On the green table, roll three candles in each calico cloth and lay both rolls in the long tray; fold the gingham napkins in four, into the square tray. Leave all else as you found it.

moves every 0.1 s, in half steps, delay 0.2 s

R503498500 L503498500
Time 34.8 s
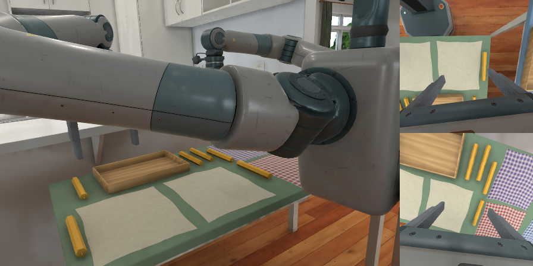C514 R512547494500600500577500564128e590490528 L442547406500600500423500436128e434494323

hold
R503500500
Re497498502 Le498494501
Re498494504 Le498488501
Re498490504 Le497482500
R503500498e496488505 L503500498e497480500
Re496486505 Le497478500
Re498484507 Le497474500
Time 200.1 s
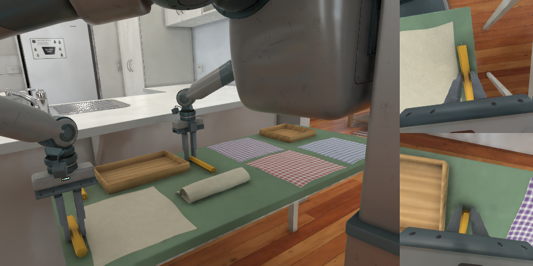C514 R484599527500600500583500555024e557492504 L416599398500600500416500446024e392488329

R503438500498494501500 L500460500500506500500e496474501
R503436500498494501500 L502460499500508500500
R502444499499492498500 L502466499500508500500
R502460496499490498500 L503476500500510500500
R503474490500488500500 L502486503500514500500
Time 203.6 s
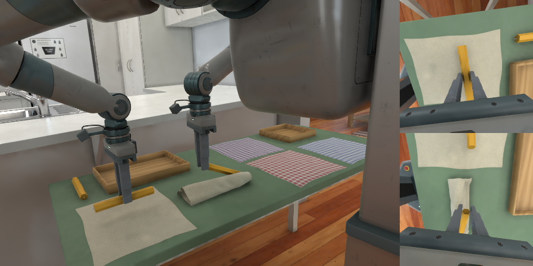C514 R498581455500600499458501591023e555477506 L442591425500600500445500584024e398481366

R488498481501484502500e473494490 L503532500e509516516
R492498486501488502500 L503526500500504500500e507518510
R496498491 L503516498e505512506
hold
hold
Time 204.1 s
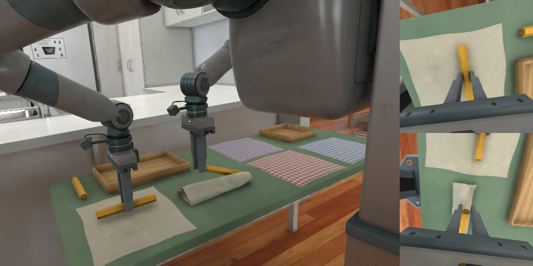C514 R495581451500600500449500586023e550477504 L443597425500600500449500586024e400484368

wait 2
L500500500
hold
L503502500
L503502500
L502502499
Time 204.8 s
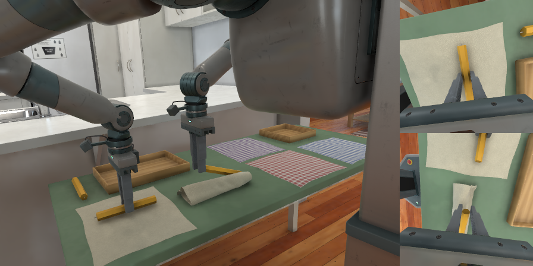C514 R495581451500600500449500586023e550476504 L443598425500600500449500586024e400484368

L502502499
L502502499
L502504499
L500504500500498500500
hold
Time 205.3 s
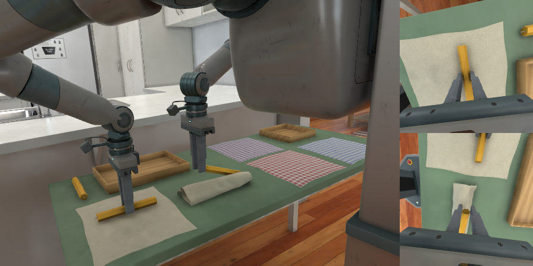C514 R495581451500600500449500586023e550476504 L443599426500600500449500586024e400485369

L502502499
hold
L502498499
hold
hold
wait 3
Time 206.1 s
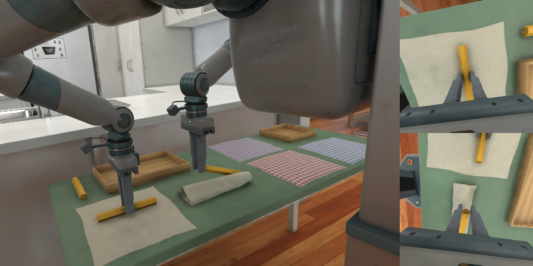C514 R495581451500600500449500586023e550477504 L443599426500600500448500586024e400485369

hold
R498500504
R494500512
R487504522
R481506532
R478508537
R475510541
R475512541
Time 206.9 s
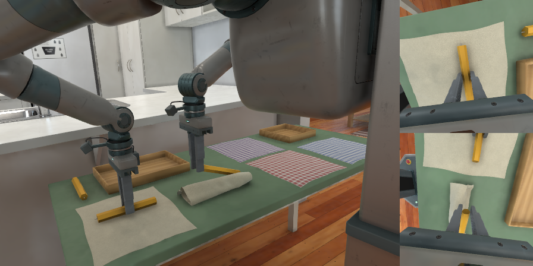C514 R492582455500600500449500586023e551477504 L443599426500600500448500586024e400485369

R478514537503500500500
R481514532
R483516528
R486520525
R488522521
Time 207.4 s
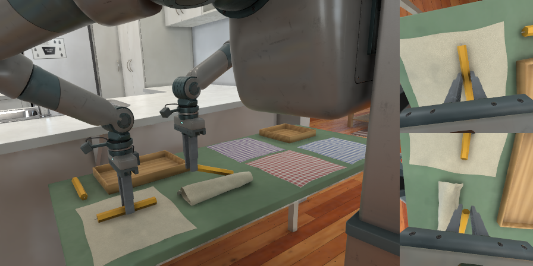C514 R488585463500600500449500586023e551478504 L443599426500600500448500586024e400485369

R489524518
R490526517e491514494
R491526514
R494524512
R494522509
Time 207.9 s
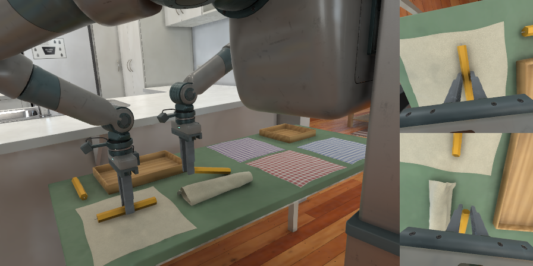C514 R485590467500600500449500586023e550481503 L443599426500600500448500586024e400485369

R498522507
R498520504
R500520503
R500516503
R500512503
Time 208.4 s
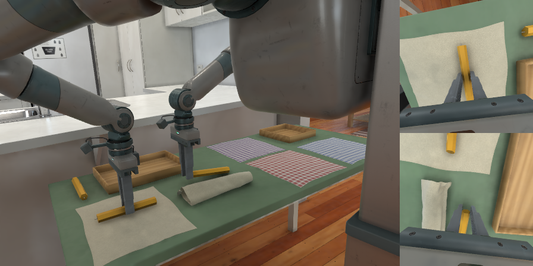C514 R484595469500600500449500586023e549484502 L443599426500600500448500586024e400485369

hold
R502502499
hold
hold
hold
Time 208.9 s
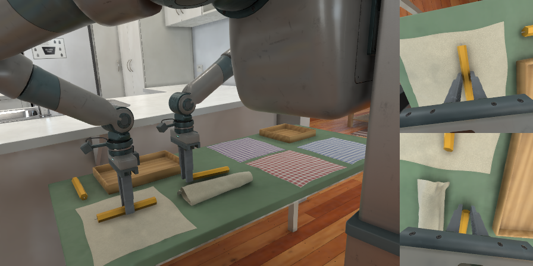C514 R484597470500600501449499586023e549485502 L443599426500600500448500586024e400485369

hold
R502500499
R502504499
R502506499
R502506499497500500500
R502506499
R502506499
R502508499
